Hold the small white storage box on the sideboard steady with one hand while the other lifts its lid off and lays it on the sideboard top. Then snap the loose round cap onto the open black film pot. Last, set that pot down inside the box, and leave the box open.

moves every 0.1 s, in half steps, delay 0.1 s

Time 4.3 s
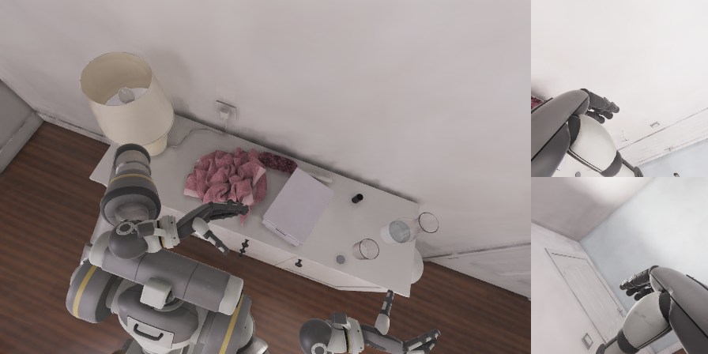C567 R591647238576500565561467428081t513490603i518589604m503590605r489590602l476588586e552697160 L498642278593495464463479409081t513510603i518411604m503411605r489410602l476412586e426684332

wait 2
Li501500500r500509501l500502501
Lm501500500r500536496l502520506
Li502500500m502500500r502554473l505545497
Lr502546457l506552474
Lr502523461l504535460
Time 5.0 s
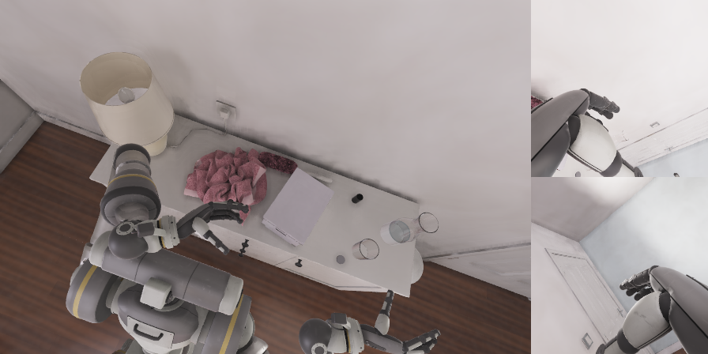C567 R591647238576500565561467428081t513490603i518589604m503590605r489590602l476588586e552697160 L498642278593495464463479409081t513510603i519411604m505411605r490456589l479444590e426684332

hold
hold
L501500502i500501501r500499495l500499495
R500506504503502505500t500503501i500497501m500496500r500496500l500497501 L501498511498500501500t500497501i500506501m500504500e487500502
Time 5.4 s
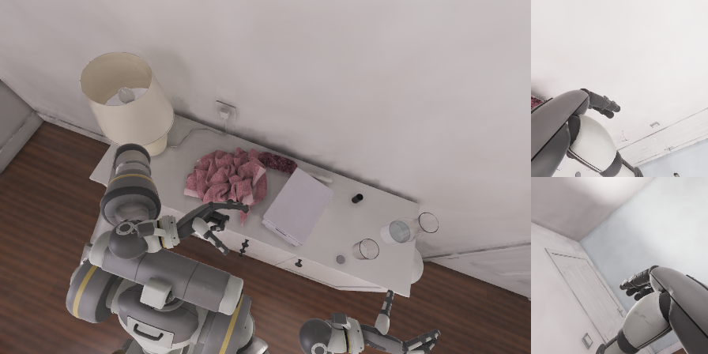C567 R591647238576500565561467428081t513490603i518589604m503590605r489590602l476588586e552697160 L498642278593495464463479409081t513511603i520411604m505411605r491467559l482467552e426684332

R497512508505504513500t500507501i500493501m500493500r500493500l500495503 L500498522496500505500t500493501i500510501m500507500e473498505
R497522515509508522500t500510501i500490501m500490500r500490500l500493504e504458516 L499496543491500509500t500490501i500511500m500510500e463500507
R497532520514512531500t500511500i500489500m500489500r500489500l500494503e490430516 L501496560488498511500t500489500m500511500e467510510
R493542526516516541500t500504500i500498500m500499500r500494500e482410522 L501498578483498515500t500489500i500506499m500511500e474522511
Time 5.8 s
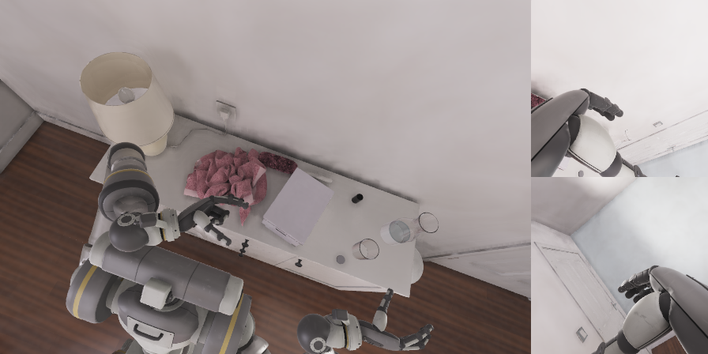C567 R590651240579506561561478424071t513498605i518580606m503582605r490582602l476582589e553688163 L499641285593497464465473410069t513503605i520423606m505419605r491466555l482467550e419685334

R493552530518520549500t500510501i500496501m500497500r500495500l501495502e476400532 L503504590480498519500t500489500i500507500m500511500
R491560536521522554500t500502500i500499500r500499500l500496502e471400540 L506516600478498523500t500489500i500510500m500511500
R489564535523522558500t500503500i500497500m500495500r500497500e468410539 L508528599478498523500t500488500i500511500m500512500
R485568532525522557500i500499499m500495500l500498501e482432540 L511542588477498521500t500499500i500502500m500502500
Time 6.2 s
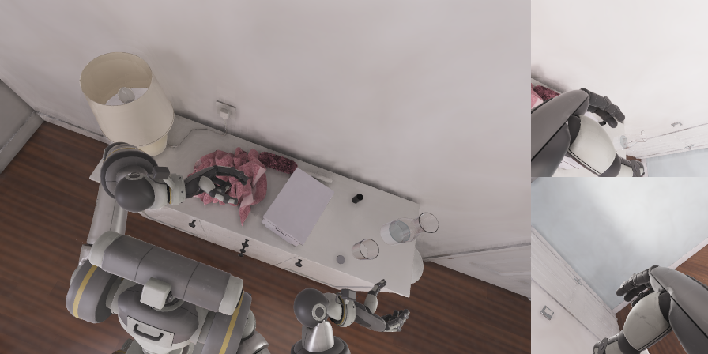C567 R589664246581528552550512414059t513505605i518576606m503577605r490576602l477577591e547667171 L500643305593506465471455415045t513490604i520432605m505432605r491466555l482467550e415691336

R485574532525522557500t500502500m500499500e511464544 L513556579477498521500t500491499i500504500m500504499r500500499l500500499
R486580534523520558500t501517499i500493500m500496500e518478540 L517572572476498523500t500501500i500501500m500501500r501500500l501500500
R483582533523520558500t500500499i500499500m500499500e514484531 L518582562478498523500t500497500i500505500m500505500r500500501
R477582530523522558500t500497500i500499500e523498527 L518586549479498520500t500498500i500502500m500501500r500500501
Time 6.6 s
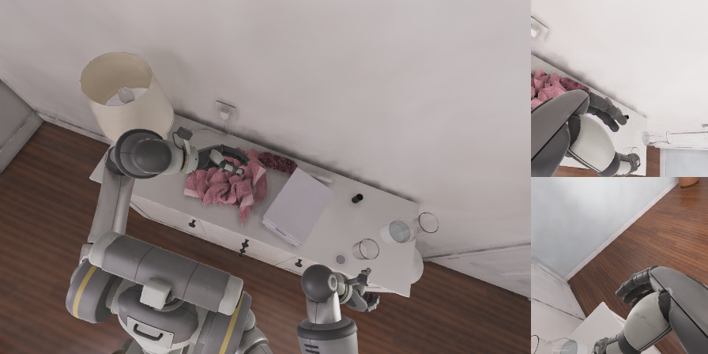C567 R585681254571553546524544413048t513512605i518572605m503574605r490574602l477575592e549661179 L503657322592515464481437425035t513484604i520436605m505437605r492466555l482467550e414700338

R476586528524522560500e539520523 L521594541479498520500t501483497i499508499m500507498r500500498l500500499
R481590530524522560500 L527600536480498522500t500499500i500501500m500501500r500500499l500501500
R480590531525522557500t500499500 L529600530481498521500t500499500i500501500
R477590530525520557500 L526596525480498519500t499506501r500500501l500500501
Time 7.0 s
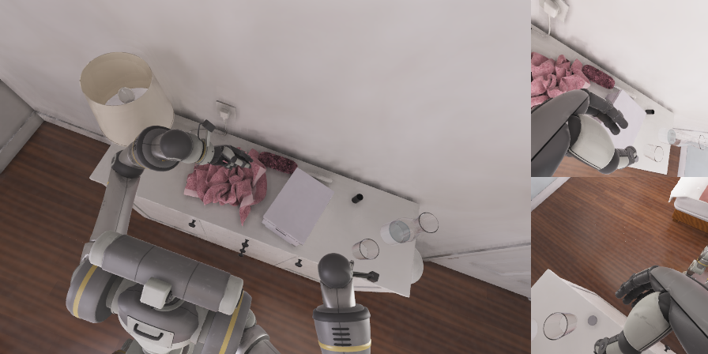C567 R579701260552572547485561422055t513505605i518573605m503573605r490574602l477575592e559667183 L508678331590523462493424436023t513477604i519441605m505441604r492466555l482467549e415710339

R478590527523520558500 L528598524480498519500
R481592528523522558500 L534600523479498520500
R480592531525522557500 L535600520479500520500
R480590531524520555500 L534600519480500519500
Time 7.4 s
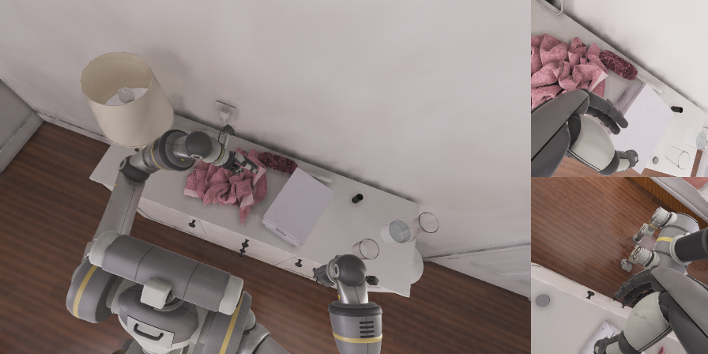C567 R574721266527580554447559439055t513506605i518573605m503573605r490574602l477575592e567682183 L514700336586530459505414449028t512481604i519440605m505440605r492466555l482467550e419719338

R479590529522520556500 L537598519480498519500
R479592529523522558500 L540598520481498521500
R481594530525522557500 L540598518481498521500
R481592530524522555500 L540594518480498519500
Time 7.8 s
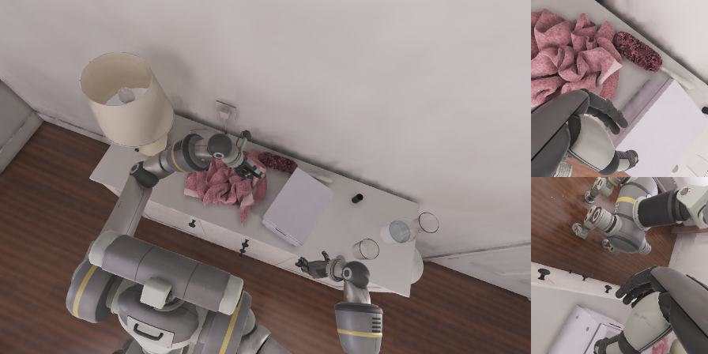C567 R568741274502575566417538460055t513506605i518573605m503573605r490574602l477575592e570691182 L522722340581536454519409462028t512481604i519440605m505440605r492466555l482467550e426726336

R481588528522520552500 L538590517481498516500
R485576523518516545500 L532576515485498514500
R487562518515514535500 L526560511488498513500
R489542514510510524500 L520542508493498508500
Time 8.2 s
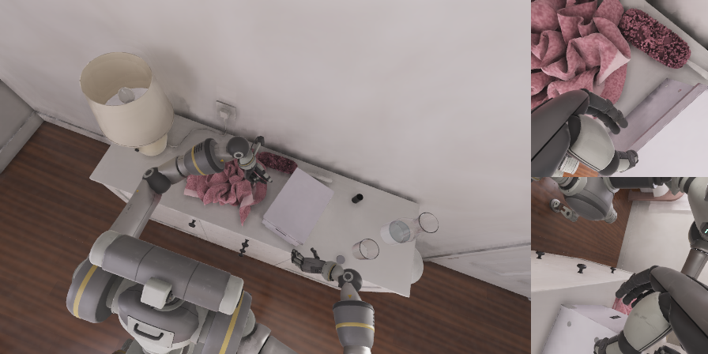C567 R564758280487562577403509476055t513506605i518573605m503573605r490574602l477575592e574699185 L530740343577540450530408474028t512481604i519440605m505440605r492466555l482467550e435730333

R493528508505506515500 L512528505496500505500
R497514504504502507500 L504514503497500504500
hold
R499500498500500500500
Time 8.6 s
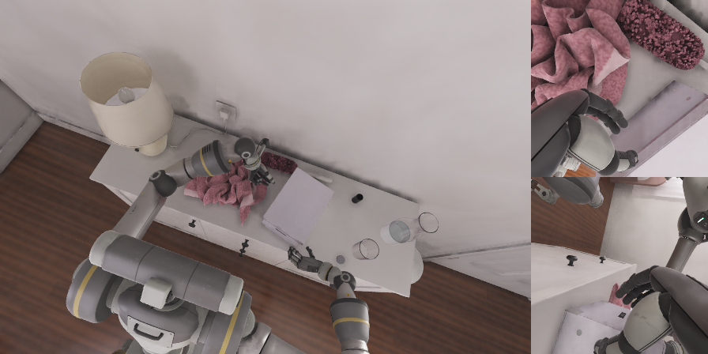C567 R563763282484557580402500480055t513506605i518573605m503573605r490574602l477575592e575701186 L532746344576541449534409477028t512481604i519440605m505440605r492466555l482467550e437730332

L500498500
hold
hold
R500504509t500503500i500497500m500497500r500497500l500497500 L505502497
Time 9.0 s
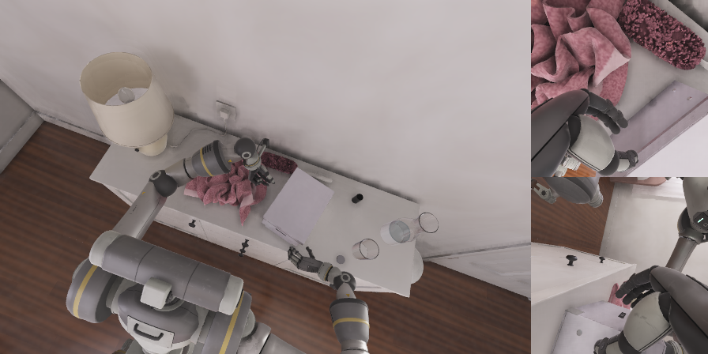C567 R563763282484557580402500480055t513506605i518573605m503573605r490574602l477575592e575701186 L532746344576541449534409477028t512481604i519440605m505440605r492466555l482467550e437730332

R502510517t500501500i500499500m500499500r500496500 L511504495
R503516523i500499500 L518510491
R499516525t500501500i500498500m500498500 L523512488
R497512521t500505500i500494500m500494500r500496500l500496500 L526510485
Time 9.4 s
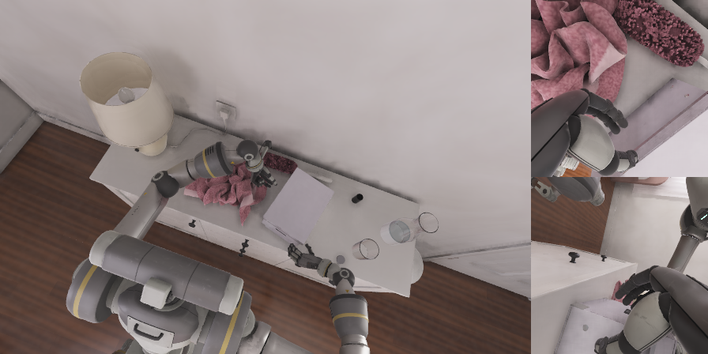C567 R563766286484558580402500480052t513507605i518571605m503572605r490570602l477572592e577704190 L536747342576541449534409478028t512481604i519440605m505440605r492466555l482467550e440730331

R499508516t500509500i500491500m500491500r500493500l500493500 L526508485
R498504510t500511500m500490500r500495500l500495500 L520506487
Rt500504500i500495500m500495500r500495500l500495500 L517504489
Rt500504500i500496500m500496500r500500499l500496500 L512502492e506492499
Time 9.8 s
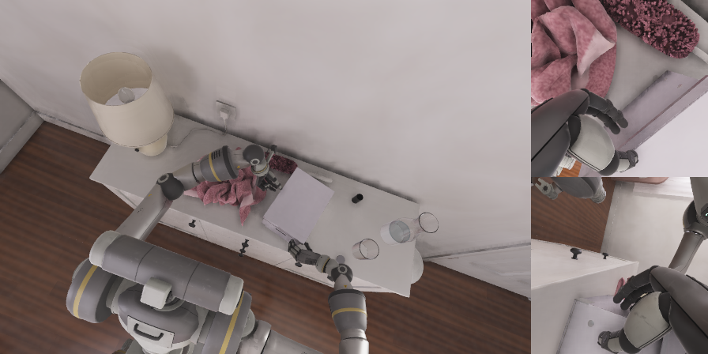C567 R563767288484557580402500480033t513516605i518563605m503561605r490565602l477566592e578706192 L540749339576541449534409477028t512481604i519440605m505440605r492466555l482467550e444730330

Rt500500499i500499500m500499500r500499500l500496500 L508500494e501490502
Rt500501500i500499500 L504500498e498494501
Rt500501500m500499500r500500501
Ri500499500
